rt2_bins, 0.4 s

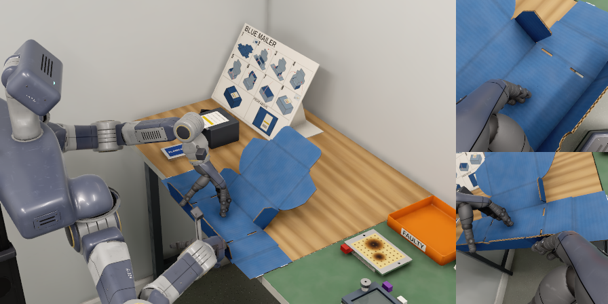R 359 -147 68, -10 86 -49, 96 -5 -27, 96, tips 15 -10 124, 21 103 125, 6 106 125, -12 104 121, -28 102 103. L 474 -2 44, -45 -8 -89, -84 38 39, 96, tips 17 16 122, 21 -106 124, 4 -106 125, -13 -111 120, -28 -104 102. Base. Camera -308 -1372 1221, 45 72 -53, 85 -53 0

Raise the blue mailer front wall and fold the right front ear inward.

0 149 104 121 114 106 144 1 128 128 128 128 128 128 127 126 128 128 128 128 128 128 128 128 128 128 128 127 128 11 127 126 129 128 128 128 128 128 128 128 130 129 128 128 128 128 128 128
